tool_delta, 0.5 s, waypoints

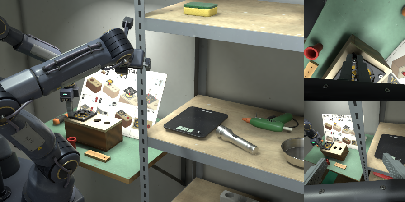R -78 395 1216, 7 50 87, 99 9 -13, 110. L -359 752 1669, 0 100 0, 4 0 100, 8. Base. Camera 876, -1 39 92, 100 2 0

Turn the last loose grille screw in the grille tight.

R500500500 L500500500500500628492 B500500500
